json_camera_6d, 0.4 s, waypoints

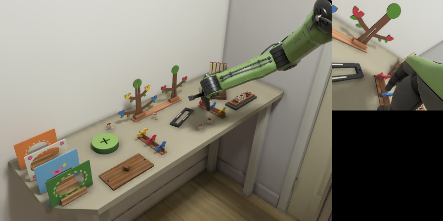R 178 -25 1422, 20 69 70, -14 -69 71, 18, tips 15 24 124, 16 70 125, 7 43 74, -10 40 66. Base. Camera 818, 2 -84 -54
{"arm": {"position": [0.178, -0.025, 1.422], "rotation": [-0.969, 0.242, 0.044, -0.139, -0.686, 0.714], "gripper": 0.018, "thumb": [0.015, 0.024, 0.124], "index": [0.016, 0.070, 0.125], "middle": [0.007, 0.043, 0.074], "ring": [-0.010, 0.040, 0.066]}, "base": [0.000, 0.000, 0.000]}

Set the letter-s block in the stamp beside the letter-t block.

{"arm": {"position": [0.146, 0.041, 1.352], "rotation": [-0.930, 0.201, 0.309, 0.153, -0.553, 0.819], "gripper": 0.018, "thumb": [0.015, 0.023, 0.124], "index": [0.016, 0.070, 0.125], "middle": [0.006, 0.043, 0.074], "ring": [-0.010, 0.040, 0.066]}, "base": [0.000, 0.000, 0.000]}
